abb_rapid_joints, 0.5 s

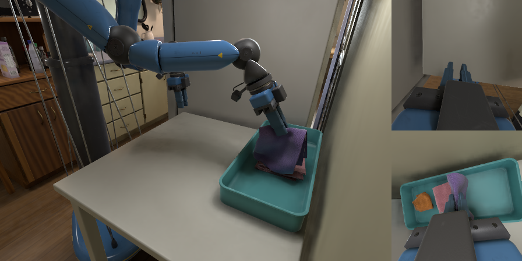R joints -24 44 50 -8 -62 27, 746 45 956, 53 10 -84, 1 -99 -11, 11. L joints -3 -27 134 -1 -96 2, 302 209 892, 18 0 -98, -1 -100 0, 20. Torso joints 732. Base. Camera 824 -530 1218, -47 76 -45, 85 53 0
T_ROB_R: MoveAbsJ [-23.6,43.9,50.0,-7.9,-62.4,26.8], vmax, fine, tool0;
T_ROB_R: g_MoveTo 10.6;
T_ROB_L: MoveAbsJ [-2.6,-27.2,133.8,-0.7,-96.5,2.1], vmax, fine, tool0;
T_ROB_L: g_MoveTo 19.7;
Set_torso [731.9];
Set_base [0.0,0.0,0.0];

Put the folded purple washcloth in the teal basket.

T_ROB_R: MoveAbsJ [-16.5,40.1,44.6,-0.9,-51.2,19.4], vmax, fine, tool0;
T_ROB_R: g_MoveTo 6.3;
Set_base [0.0,0.1,0.0];
